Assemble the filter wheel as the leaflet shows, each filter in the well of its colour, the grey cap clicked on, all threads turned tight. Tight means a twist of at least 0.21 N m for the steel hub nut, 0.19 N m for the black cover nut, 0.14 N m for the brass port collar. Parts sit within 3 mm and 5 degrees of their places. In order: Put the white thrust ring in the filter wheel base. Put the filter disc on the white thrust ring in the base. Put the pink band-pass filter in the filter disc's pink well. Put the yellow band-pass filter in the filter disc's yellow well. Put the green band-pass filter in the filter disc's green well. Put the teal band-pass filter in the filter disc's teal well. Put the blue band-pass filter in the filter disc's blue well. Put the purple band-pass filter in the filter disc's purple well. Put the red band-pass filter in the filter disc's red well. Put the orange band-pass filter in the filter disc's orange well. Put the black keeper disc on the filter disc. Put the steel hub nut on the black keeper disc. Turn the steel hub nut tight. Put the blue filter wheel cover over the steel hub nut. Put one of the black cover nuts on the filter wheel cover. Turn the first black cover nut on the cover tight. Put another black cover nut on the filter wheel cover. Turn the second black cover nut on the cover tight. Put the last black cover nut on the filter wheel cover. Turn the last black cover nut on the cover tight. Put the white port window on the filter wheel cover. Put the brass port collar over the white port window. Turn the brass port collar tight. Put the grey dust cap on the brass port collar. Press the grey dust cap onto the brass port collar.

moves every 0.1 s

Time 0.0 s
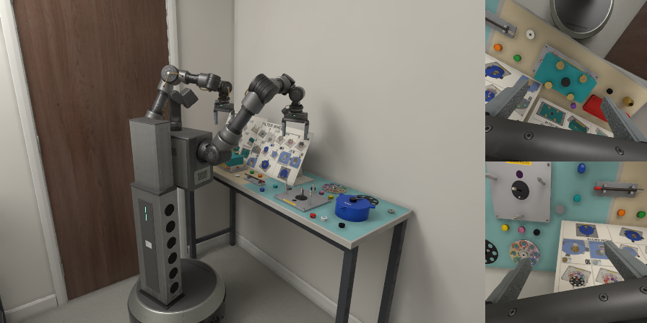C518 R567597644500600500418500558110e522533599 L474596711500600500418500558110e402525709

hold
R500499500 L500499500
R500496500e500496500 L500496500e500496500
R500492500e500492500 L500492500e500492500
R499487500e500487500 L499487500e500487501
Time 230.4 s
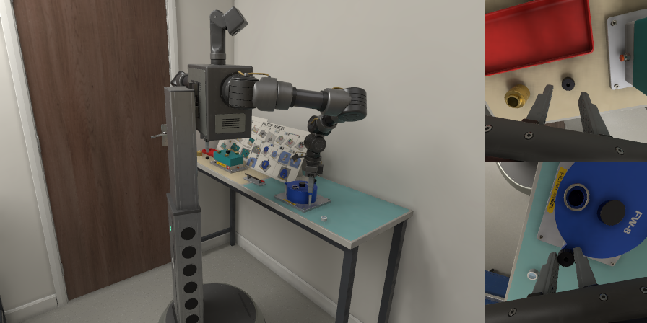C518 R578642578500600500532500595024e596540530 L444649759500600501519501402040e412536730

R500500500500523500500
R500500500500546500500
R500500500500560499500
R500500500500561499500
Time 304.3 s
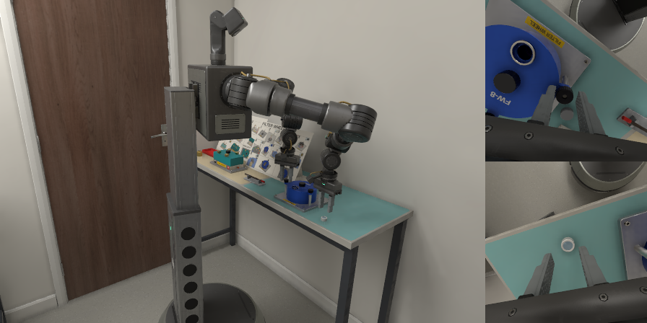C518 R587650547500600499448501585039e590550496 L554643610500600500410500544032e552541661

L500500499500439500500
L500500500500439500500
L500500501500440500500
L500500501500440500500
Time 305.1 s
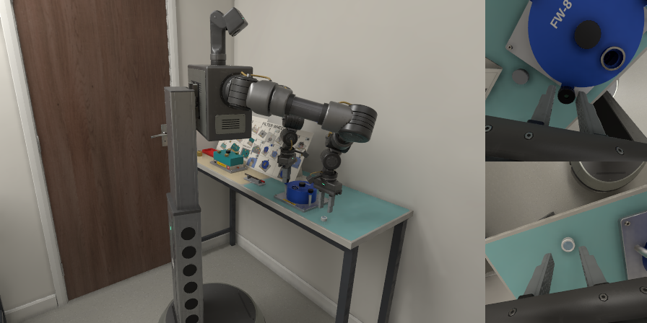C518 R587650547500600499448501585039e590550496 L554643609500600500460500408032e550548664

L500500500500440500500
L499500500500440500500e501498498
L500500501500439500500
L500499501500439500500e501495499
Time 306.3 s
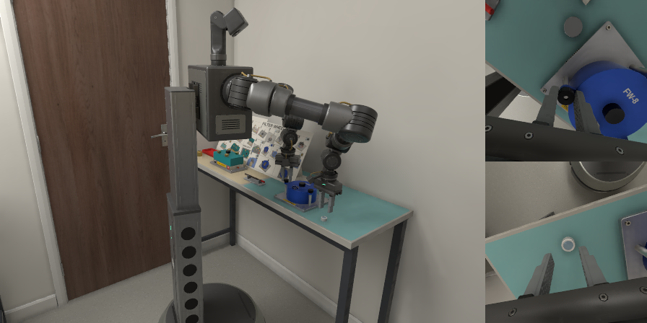C518 R587650547500600499448501585039e590550495 L555643609500600500589500453024e551545663

L498500500500562500500e503485492
L498500500500562500500
L498500500500561500500
L498500500500561500500
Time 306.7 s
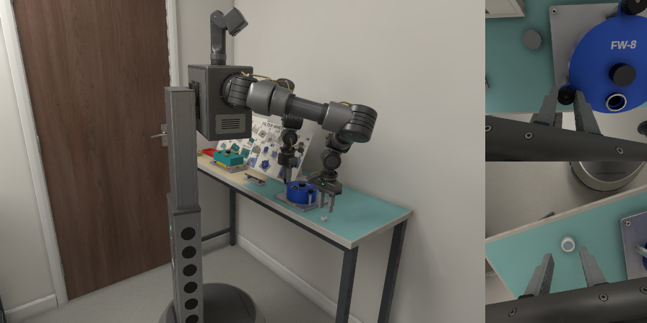C518 R587650547500600499448501585039e590550496 L555643609500600500526500404024e552540660

L498500500501561500500e501494497
L498500501501561500500
L498500501501561500500e500500500
L498499501500561500500
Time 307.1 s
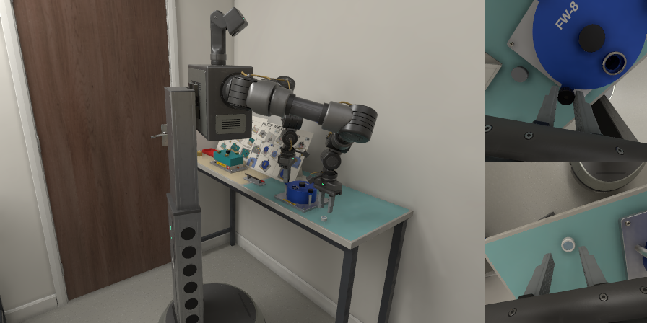C518 R587650547500600499448501585039e590550496 L555643609500600500449500414024e552538659

L498499501501561500500e500500500
L498499501501561500500e500500500
L498499501501560500500e500502500
L498499501500560500500e500500500
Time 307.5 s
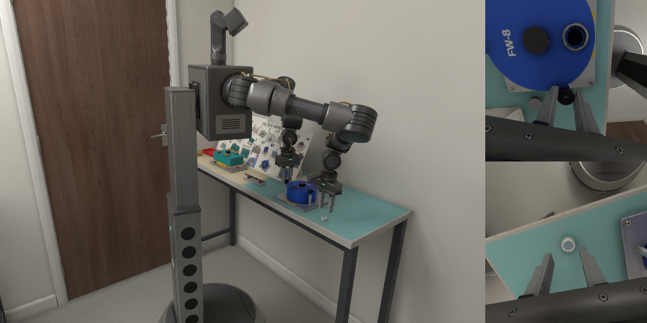C518 R587650547500600499448501585039e590550495 L555643609500600500403500477024e552538659

L498499501501561500500e500498500
L498499501501561500500e500499500
L499500500500500500500e500500500
hold
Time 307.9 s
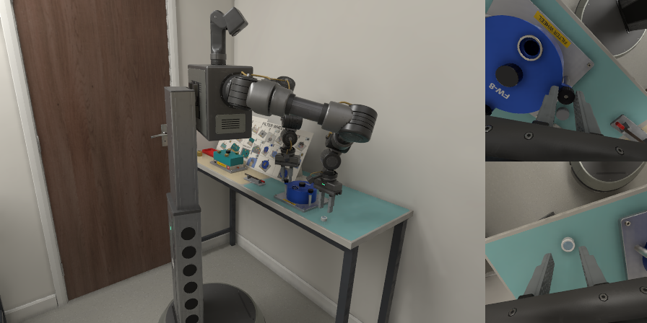C518 R587650547500600499448501585039e590550496 L555643609500600500406500535025e552538659

hold
R500499500
hold
hold
L499500501500504500500
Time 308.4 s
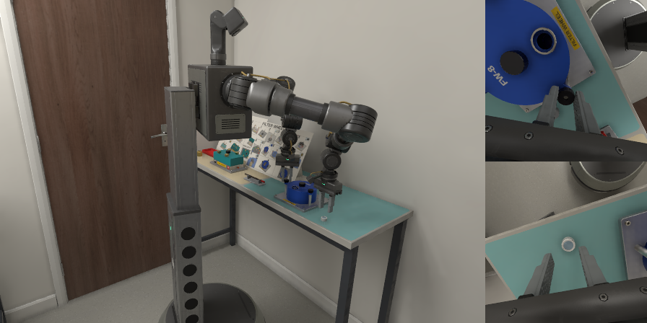C518 R587650547500600499448501585039e590550495 L555643609500600500401500517024e552538659

L499500501500512500500
L499500501500518500500e500499500
L499500500500521500500e499505503
L499500500500521500500
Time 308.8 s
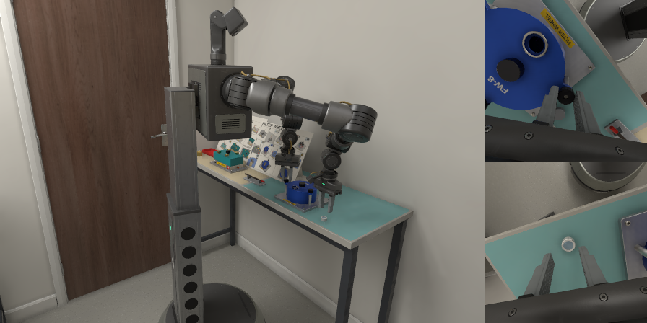C518 R587650547500600499448501585039e590550495 L555643609500600500406500535025e552538659

L499500500500521500500
L499500500500518500500
L499500500500513500500
L499500500500509500500
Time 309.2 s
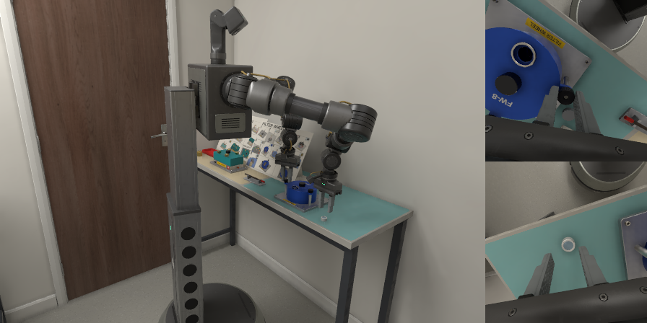C518 R587650547500600499448501585039e590550496 L555643609500600500417500556024e552537659

L499500500500507500500
L499500500500507500500
L500500500500507500500
L500500501500508500500
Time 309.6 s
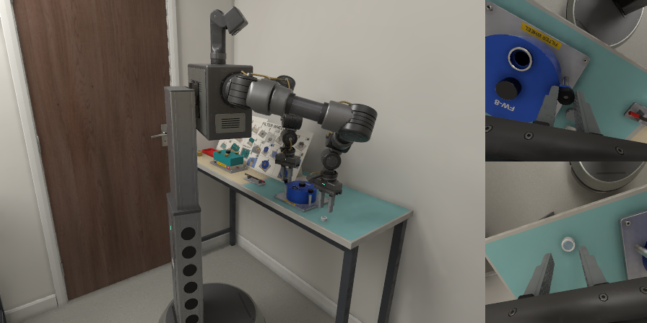C518 R587650547500600499448501585039e590550496 L554643609500600500423500563024e552537658

L500500501500508500500
L500500500500507500500
L499499500500507500500
L499499500500507500500
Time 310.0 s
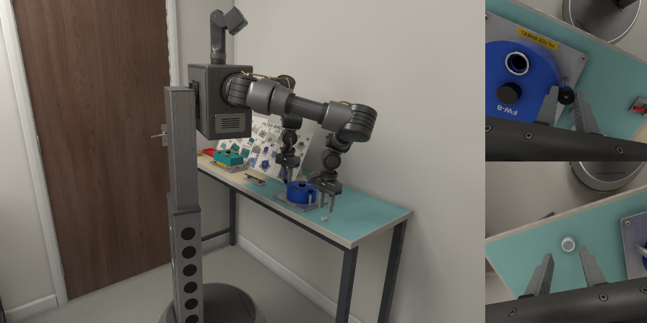C518 R587650547500600499448501585039e590550496 L555643609500600500429500570024e552536658

L499499500500507500500
L499500500500511500500
L500500500500516499500
L500500501500516500500
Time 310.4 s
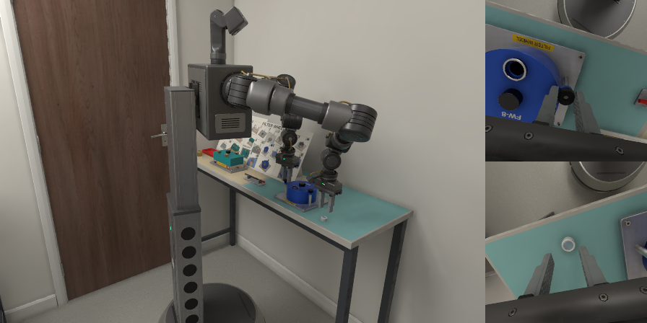C518 R587650547500600499448501585039e590549496 L554643609500600500439500579024e552535657

L500499501500512500500
L500499501500509500500
L500499500500508500500
L500499500500507500500
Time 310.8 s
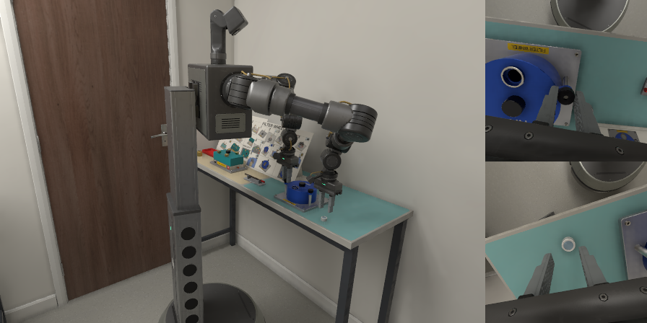C518 R587650547500600499448501585039e590550496 L555643609500600500451500587025e553534657

L499499500500507499500
L499500500500510499500
L499500500500516500500
L500500500500515500500
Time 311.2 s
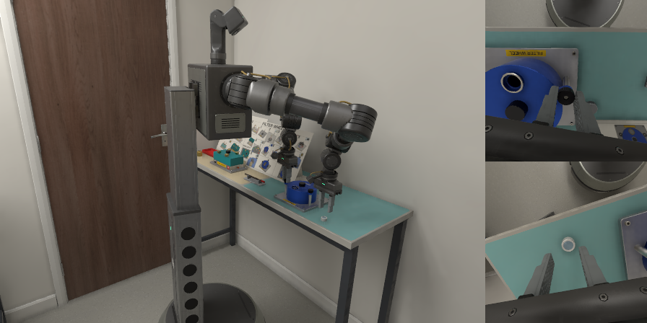C518 R587650547500600499448501585039e590549496 L554643609500600500463501593024e553533656

L500500500500509500500
hold
hold
L500500500500500500510
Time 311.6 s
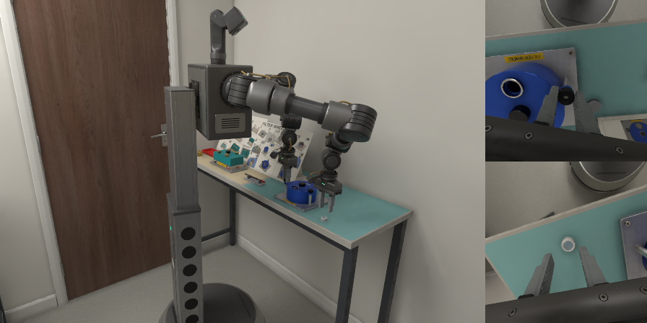C518 R587650547500600499448501585039e590550496 L554643609500600500470500595024e553533655

L500498500501500500506
L501493501
L502488501500496500500
L502490501500478500500
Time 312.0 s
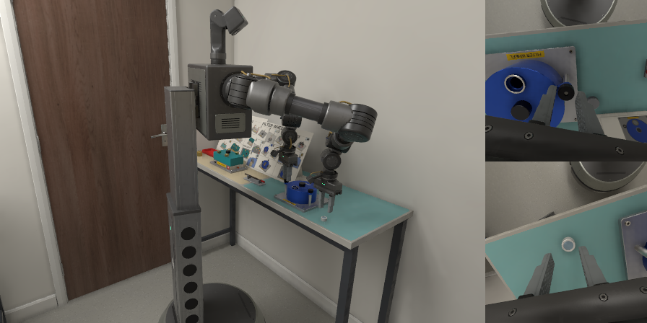C518 R587650547500600499448501585039e590550496 L555640609500600500466500594030e553531655

L500495500500457501500
L499500500500444501500
L500500501500439500483
L500500500500439499500
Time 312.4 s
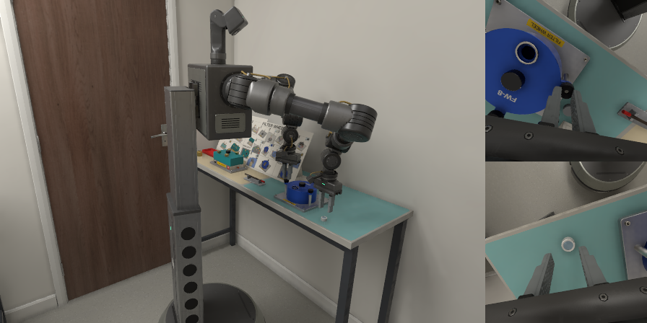C518 R587650547500600499448501585039e590550496 L555640610500600500412499547013e552535659

L500500500500439499500
L500500500500440500500
L500500501500439500500
L500500500500439500500
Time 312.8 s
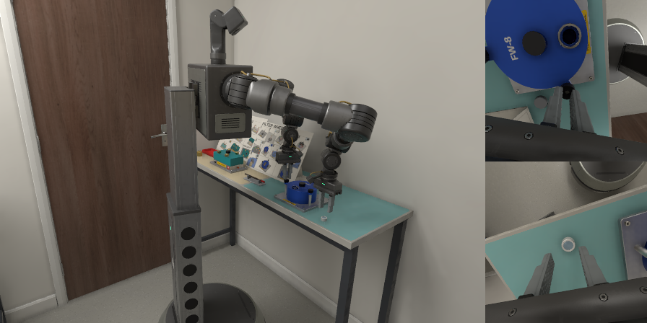C518 R587650547500600499448501585039e590550496 L555640609500600500405500469013e551541662

L500500500500440500500
L500500500500439500500e498511504
L499500500500444500500e500501501
L500500500500462500500e502493497
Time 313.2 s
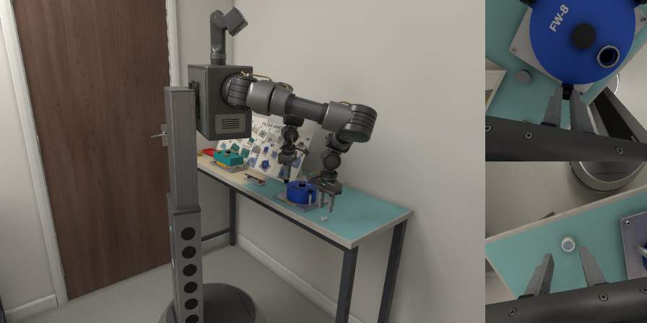C518 R587650547500600499448501585039e590550495 L555640609500600500454500411013e550545664

hold
hold
hold
hold
L499502500
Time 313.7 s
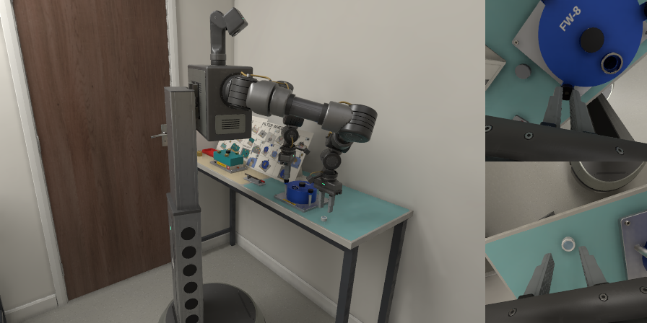C518 R587650547500600499448501585039e590550495 L555640609500600500460500408013e551543663

L499504500
L500507500
L500507500
L500509500
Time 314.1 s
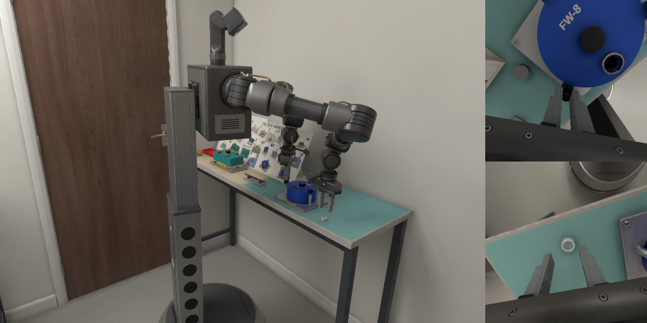C518 R587650547500600499448501585039e590550495 L555641609500600500460500408013e551544663

L500512500
L500514500
L500515500
L500516500
hold
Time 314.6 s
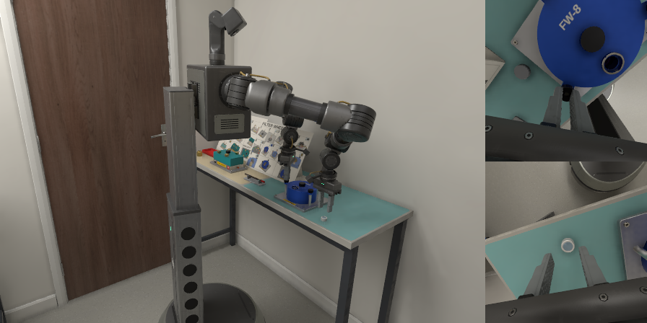C518 R587650547501600499448501585039e590550495 L555641609500600500460500408013e551544663

L500517500500510500500
L500516500500530500500
L500516500500547500500
L500516500500555500500
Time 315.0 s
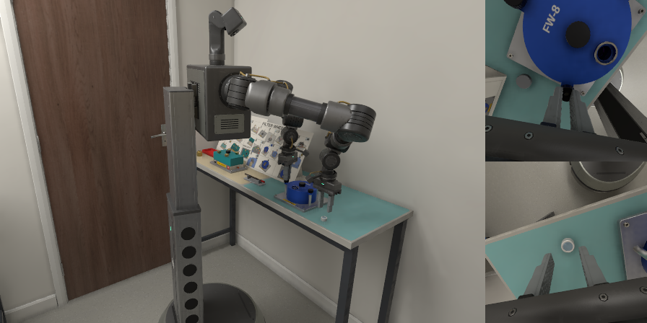C518 R587650547501600499448501585039e590550495 L555641609500600500433500426013e551542662

R502501500 L502501500500500500500
hold
hold
hold
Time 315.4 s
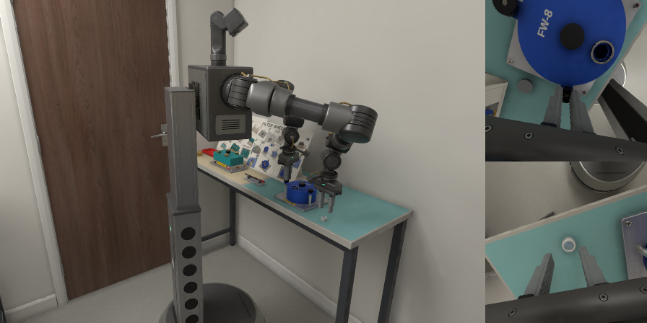C518 R587650547500600499448501585039e590550495 L556641609500600500433500425013e551542662

hold
hold
L500498501
L500495501
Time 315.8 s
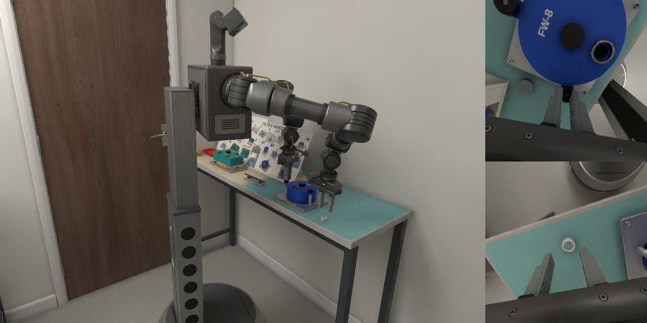C518 R587650547500600499448501585039e590550495 L556641609500600500433500425013e551542662

hold
L499497500
hold
hold
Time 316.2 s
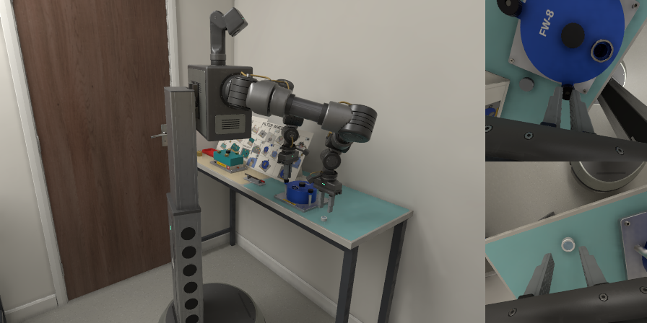C518 R587650547500600499448501585039e590550495 L555639609500600500433500426013e551541662

hold
R500507502
R500514503 L500500500
R499521502501500501500
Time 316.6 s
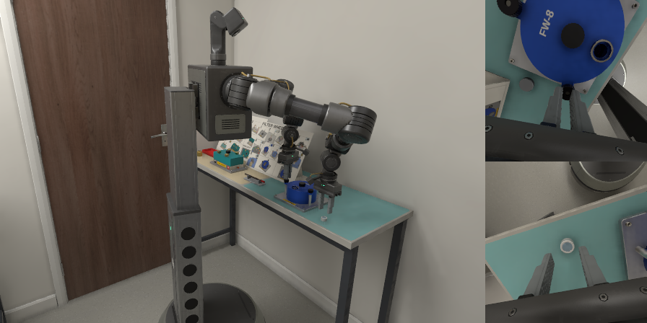C518 R587652548500600499448501585039e590552496 L555639609500600500433500426013e551541662

R499522501
R500521500
R500516500500500499500
R500509500
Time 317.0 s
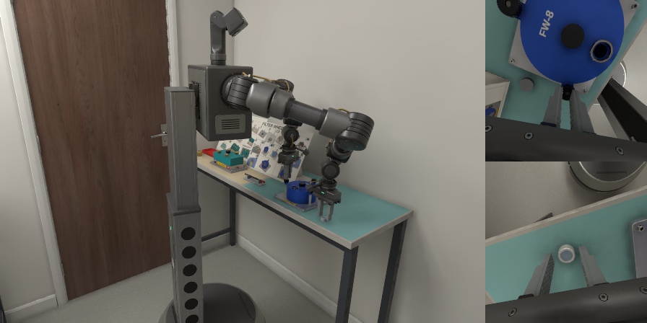C518 R587660548500600500448500585039e589557497 L556639609500600500433500426013e551541662

hold
hold
R500500501500500500478
hold
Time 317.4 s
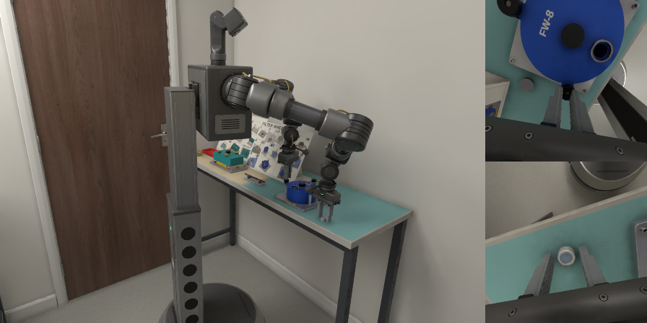C518 R587661548500600500448500585039e589557497 L556639609500600500433500426013e551541662

hold
hold
hold
hold
hold
R499500500500500500490
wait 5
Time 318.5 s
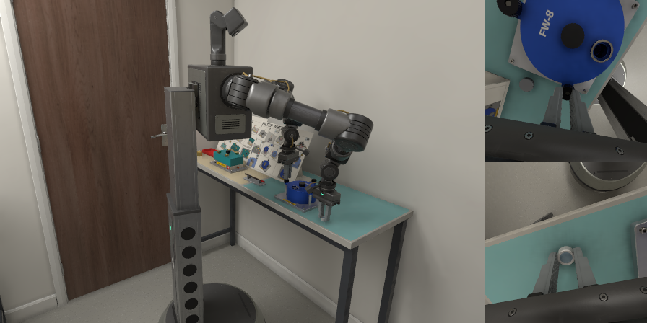C518 R587661548500600500448500585023e589558497 L556639609500600500433500426013e551541662

L500500500500500500516
R500498500 L500498500
R499489501500499500500 L500492501
R495479503500497500500 L498484503
R482473510500492500500e506485506 L491480513
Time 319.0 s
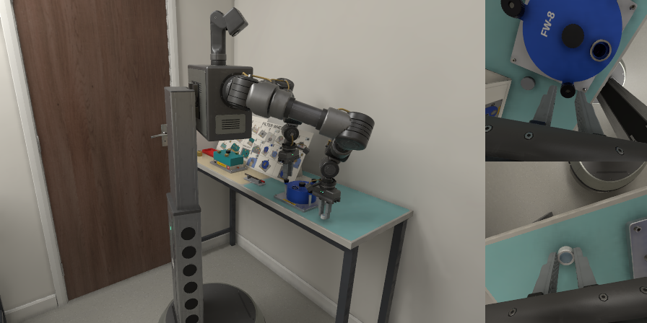C518 R586657549500600500446500584023e589555497 L555636610500600500433500426029e551539663

R468472518500487500500e509485518 L483481525500500500523
R458474528500483500500e511490531 L474487539
R457475536499481500500 L469494548
R463478543499481501500 L466499552
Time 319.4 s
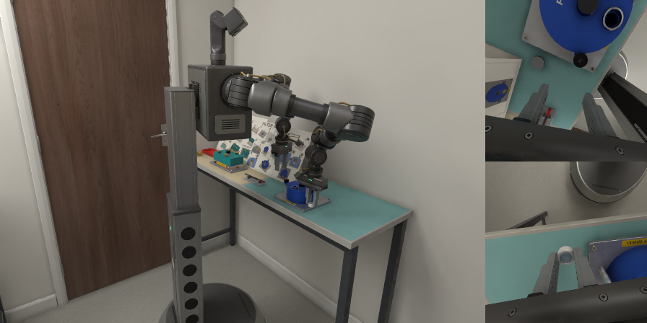C518 R572647558501600500431500572023e593551507 L547631622500600500433500426052e548535676

R471478549499481501500e510486567 L466501552e482499549
R480479554500481501500e507478571 L466502552500501501500e477498549
R488480556500481500500e503475568 L466502551
R495484553500483500500 L465502551
